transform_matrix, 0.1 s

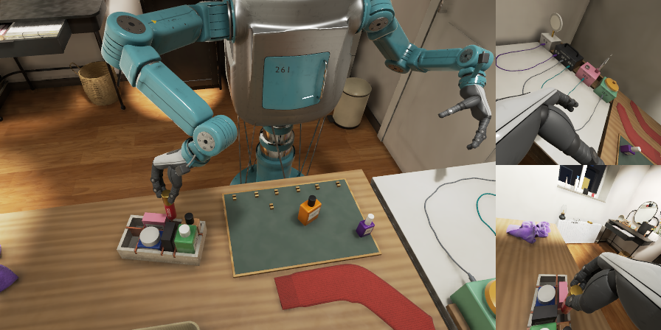R 490 -401 189, 28 -24 -93, -72 -69 -4, 17, tips 15 30 125, 22 60 126, 4 63 126. L 403 401 208, 43 -81 -41, -68 -59 44, 96, tips 15 12 123, 21 -106 124, 4 -106 125. Base. Camera 983 -286 802, -67 11 -74, 16 99 0
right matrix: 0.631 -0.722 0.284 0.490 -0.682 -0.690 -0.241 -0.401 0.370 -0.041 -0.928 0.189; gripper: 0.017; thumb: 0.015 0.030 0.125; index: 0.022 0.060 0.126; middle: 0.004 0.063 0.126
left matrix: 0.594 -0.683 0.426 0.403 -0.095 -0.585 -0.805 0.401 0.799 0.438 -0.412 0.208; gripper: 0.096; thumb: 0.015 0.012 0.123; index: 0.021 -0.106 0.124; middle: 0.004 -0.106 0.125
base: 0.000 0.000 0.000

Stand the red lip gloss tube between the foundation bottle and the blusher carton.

right matrix: 0.623 -0.726 0.291 0.490 -0.694 -0.684 -0.224 -0.400 0.362 -0.063 -0.930 0.170; gripper: 0.002; thumb: 0.015 0.040 0.123; index: 0.021 0.053 0.124; middle: 0.004 0.059 0.125
left matrix: 0.594 -0.683 0.426 0.403 -0.094 -0.585 -0.805 0.401 0.799 0.438 -0.412 0.208
